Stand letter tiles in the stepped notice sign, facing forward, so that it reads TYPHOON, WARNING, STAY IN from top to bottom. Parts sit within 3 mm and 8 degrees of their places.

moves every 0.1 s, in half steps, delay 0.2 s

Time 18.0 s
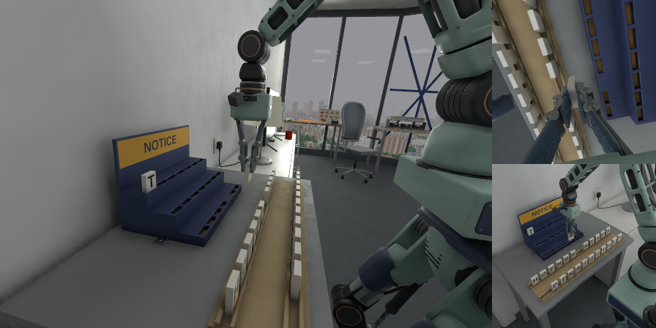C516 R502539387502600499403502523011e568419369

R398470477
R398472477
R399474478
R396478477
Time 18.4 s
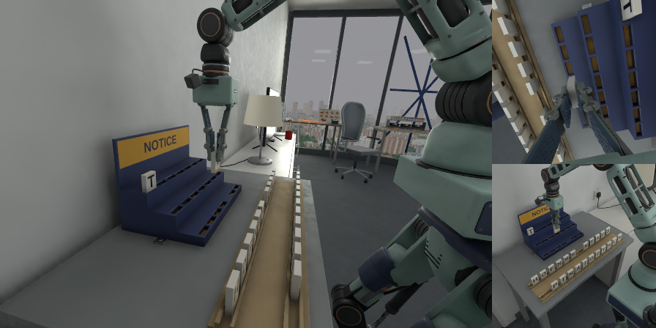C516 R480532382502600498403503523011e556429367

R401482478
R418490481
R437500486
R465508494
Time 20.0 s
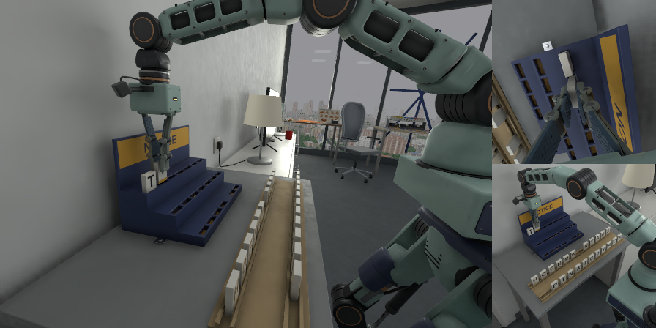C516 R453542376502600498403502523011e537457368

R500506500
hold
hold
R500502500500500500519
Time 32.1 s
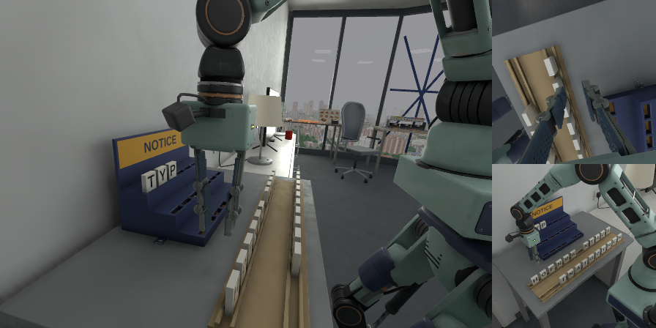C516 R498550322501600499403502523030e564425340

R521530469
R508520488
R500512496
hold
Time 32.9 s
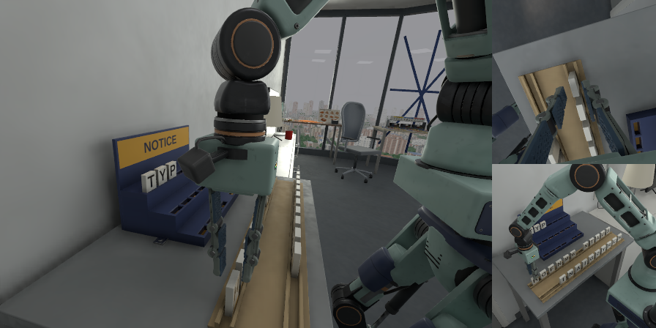C516 R503557314502600499403502523030e563428336

R500530500
R500536500
R500530500
R502524499
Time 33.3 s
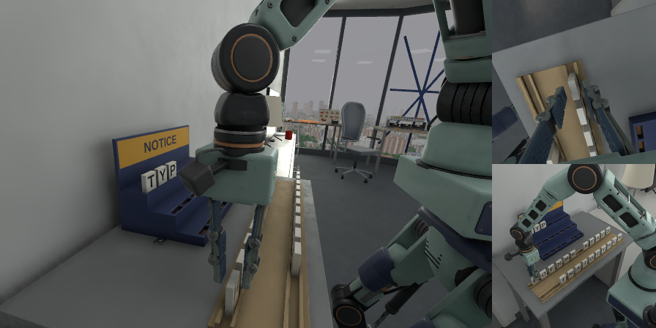C516 R503562314502600499403502523030e560430335

R500516500
R500508500
hold
hold
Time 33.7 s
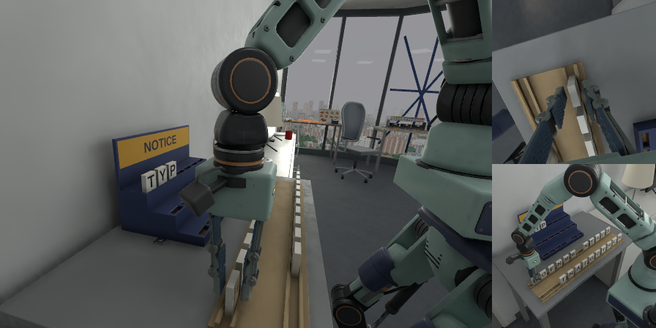C516 R503566314502600499403502523030e559432334

R500500500498500501470
hold
hold
hold
hold
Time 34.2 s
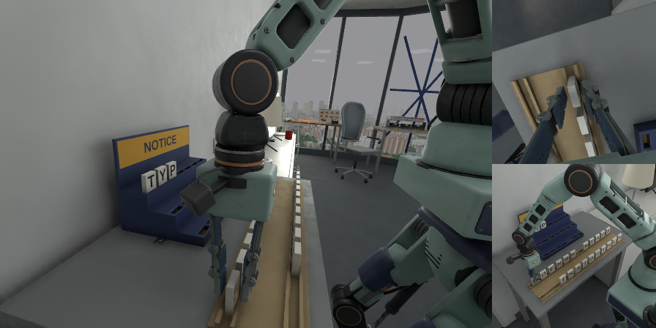C516 R503566314501600498403502523019e559432335

hold
hold
hold
R500474500
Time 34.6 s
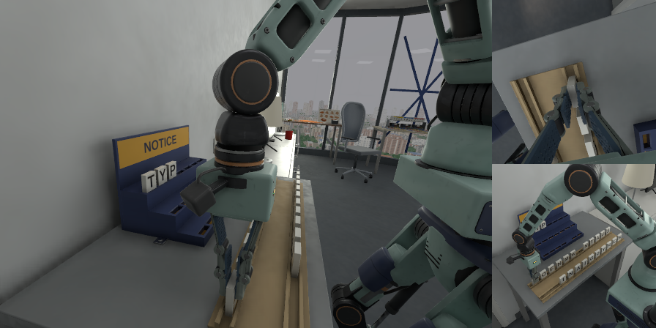C516 R503566314501600498403502523011e559432335

R500446500
R500422500e537466506
R497414503
R487422525
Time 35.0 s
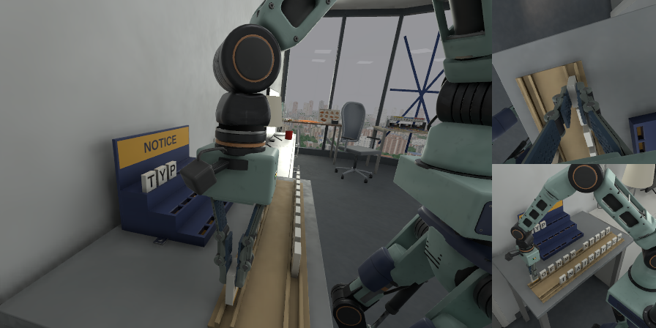C516 R503556314501600498403501523011e564427336

R472438551
R460450574
R454458585
R450464591502500499500
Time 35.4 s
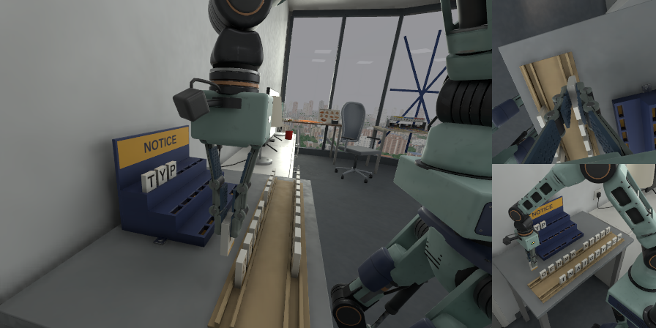C516 R498541324501600498403502523011e567422343

R451468593
R451472593
R450474596
R450474596
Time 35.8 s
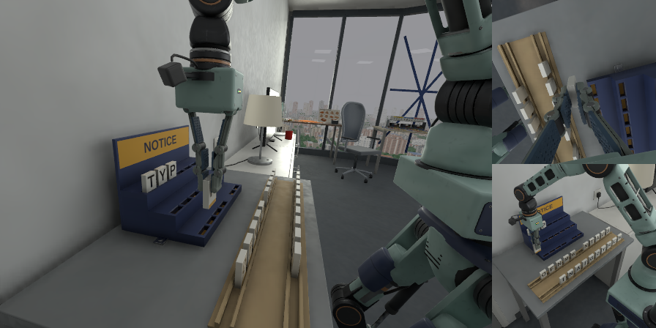C516 R487534344502600498403502523011e563423351

R449476594
R449480594
R448482597e464532533
R450484596e463538536
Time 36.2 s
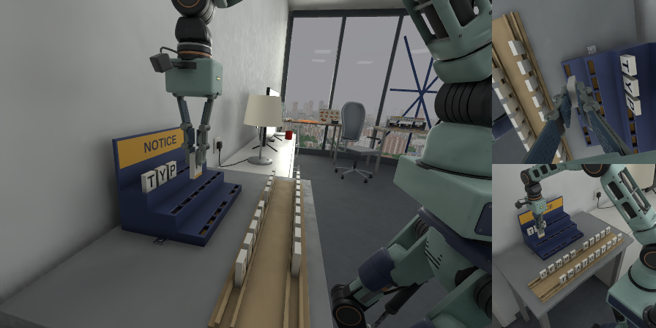C516 R476528365502600498403502523011e556428360

R450488596
R448494597
R449498594
R458508575
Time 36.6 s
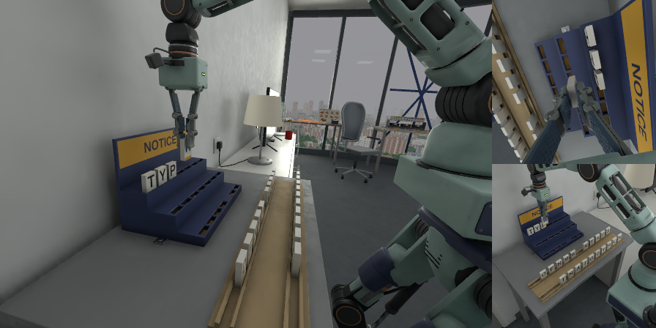C516 R465526386502600498403502523011e547439370

R470518552
R485518526
R495516509
hold
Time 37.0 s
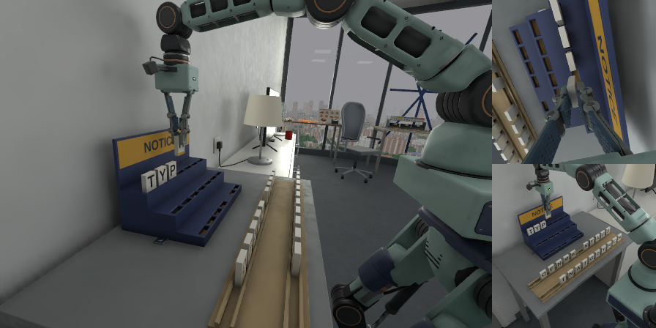C516 R458529399502600498403502523011e541451377

R499502498
hold
R500500500
R500504500
R500520500
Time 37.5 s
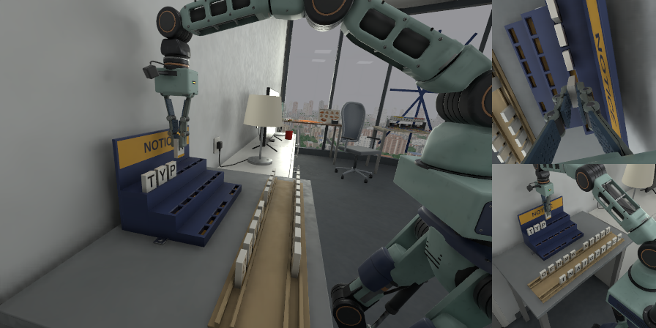C516 R458530398501600498403502523011e541451377

R500538500
R500548500
R500546500
R500540500
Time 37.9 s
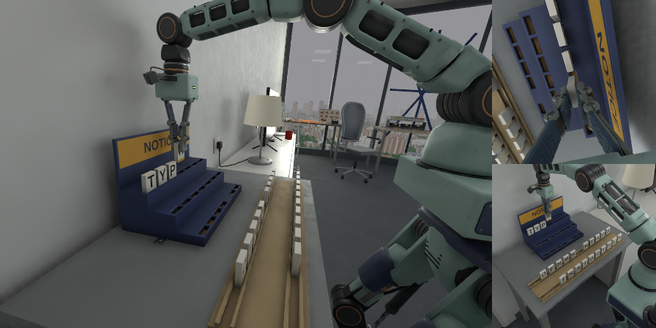C516 R458535399501600498403502523011e540453377

R498530501
R500522500
R500514500
R500508500
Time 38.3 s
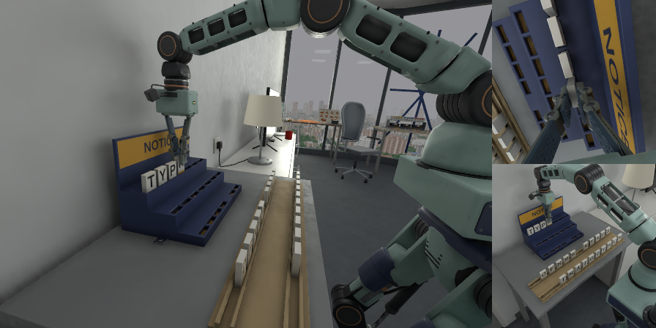C516 R458543399501600498403502523011e539455378

hold
hold
R500502500502500499519
hold
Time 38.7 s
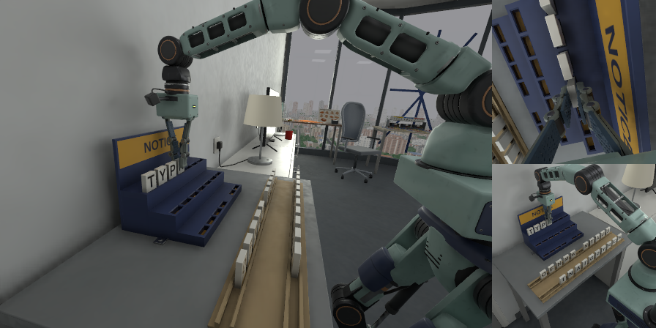C516 R458545399501600498403501523011e539455378

R500502500500500500500
hold
hold
hold
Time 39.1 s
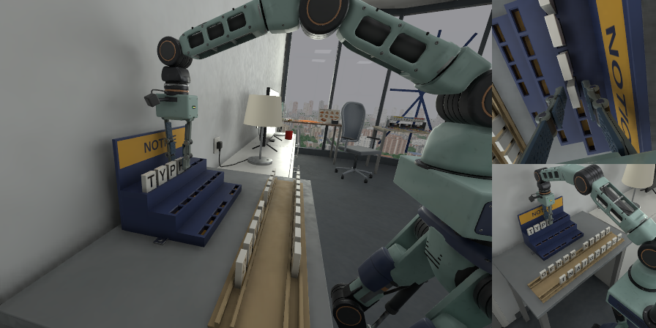C516 R458545399501600498403502523030e539455377

R500488500
R500464500
R506444493
R515436478
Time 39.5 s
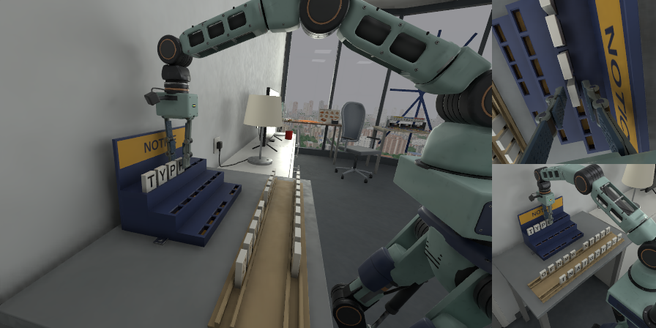C516 R458542399501600498403502523030e540454377

R530448454
R547468432
R557488416e546428445
R558504412
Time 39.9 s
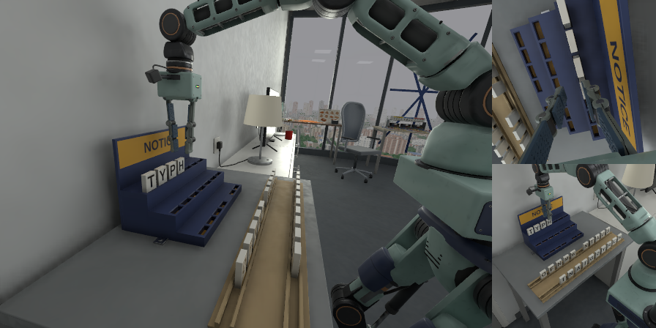C516 R464531389501600498403501523030e547441372

R557514414
R558522414
R558526414
R555530415
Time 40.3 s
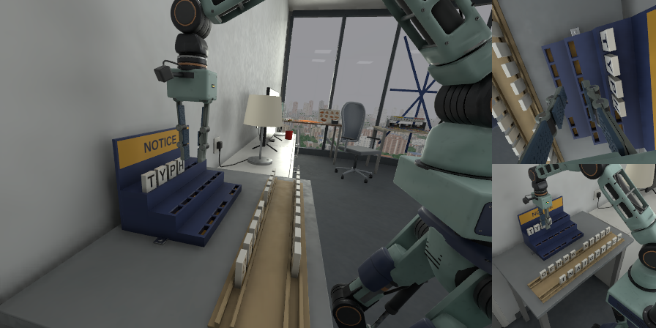C516 R477533370501600499403501523030e556429361

R556532417
R556534417
R554536418
R554540418
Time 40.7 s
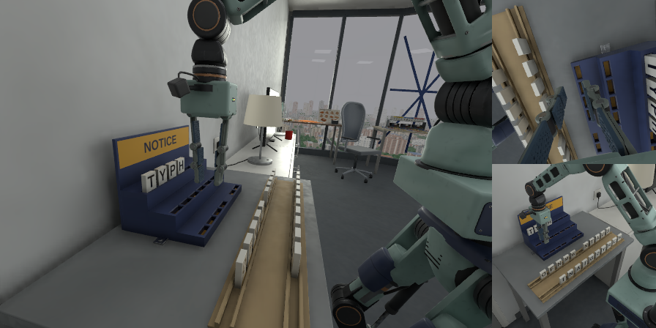C516 R489540352501600499403501523030e562424354

R553542420
R552546423
R543544433
R534538448
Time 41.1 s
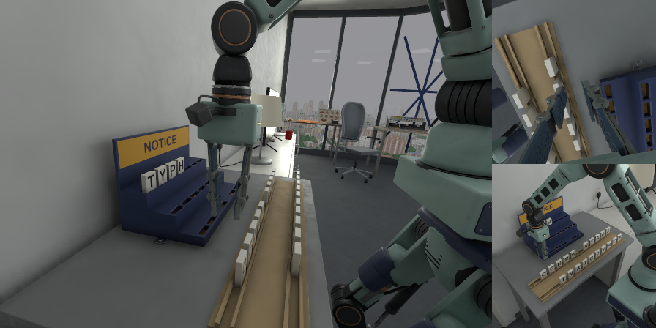C516 R501550335501600499403501523030e565423346

R521530469
R510520487
R501512497
R500506500
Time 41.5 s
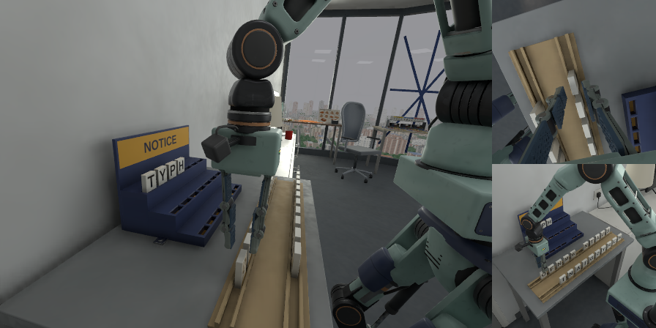C516 R506557327501600499403502523030e565424342

hold
hold
R500514500e493506494
R500528500e485512491
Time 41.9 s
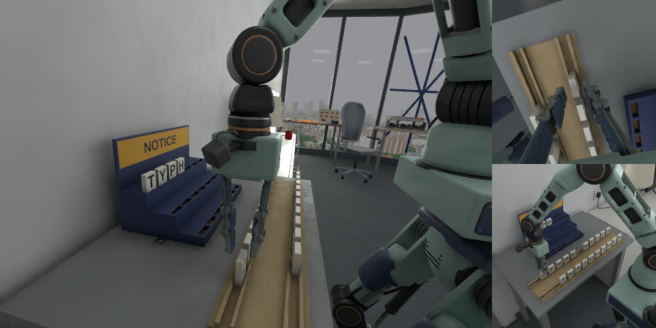C516 R506557327502600499403502523030e564425342

R500534500e483516492
R500532500498498501500e485516496
R500524500
R500516500500500500500
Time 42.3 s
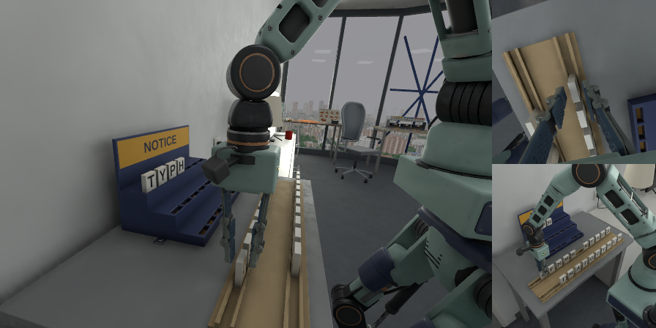C516 R506564327502600498403502522030e561428340

hold
hold
R500498500500500500470
hold
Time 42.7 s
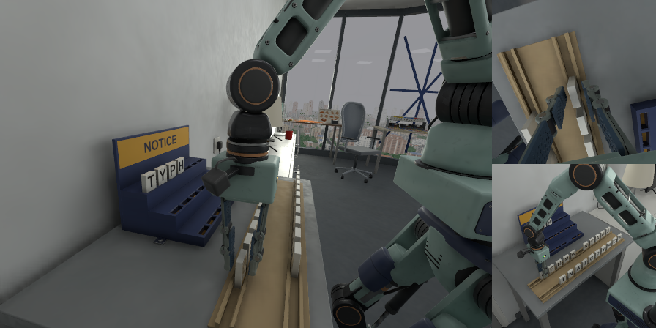C516 R506566327502600498403502522030e560429340

hold
hold
hold
hold
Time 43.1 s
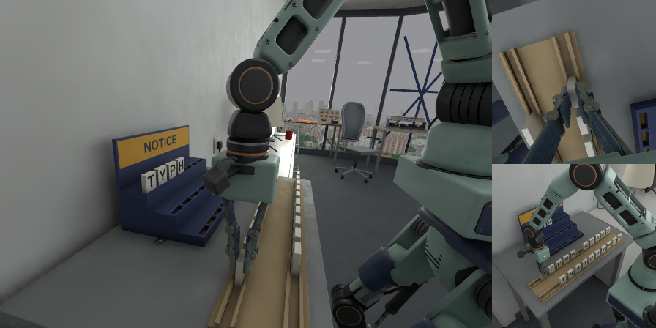C516 R506566327502600498403502522011e560429340

hold
hold
R500476500
R500448500
R501424502
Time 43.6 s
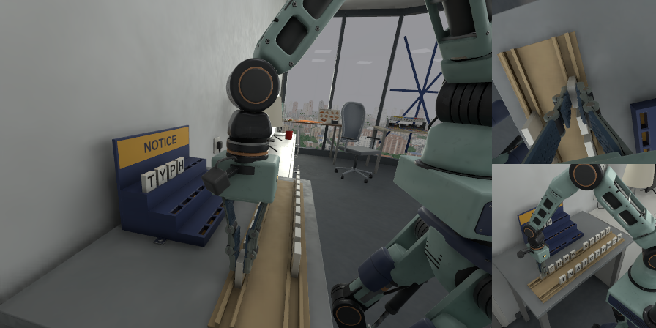C516 R506564327502600498403502522011e561428340

R498414505
R486422523
R473438549
R459452572
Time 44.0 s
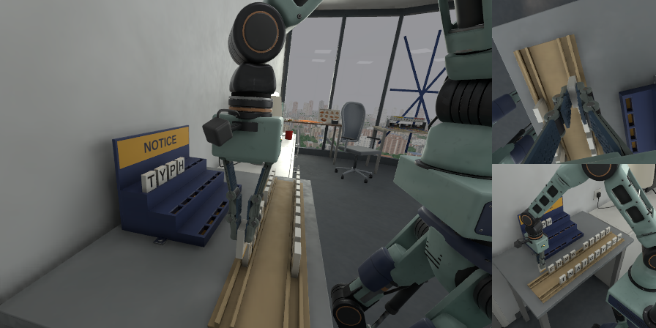C516 R505547329501600498403501522011e569420344

R454458585
R452462591
R449466594
R448472592
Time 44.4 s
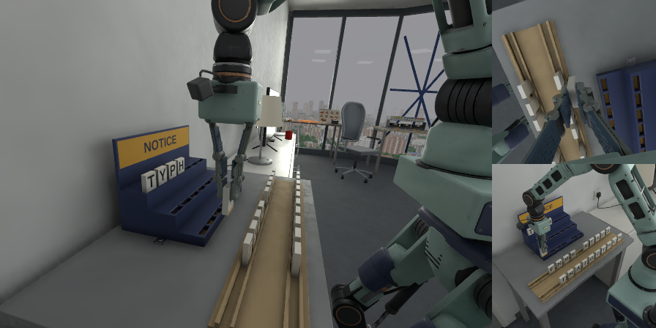C516 R495537346502600498403502522011e568420352

R448474592
R449476594e471522528
R449478594
R449478594
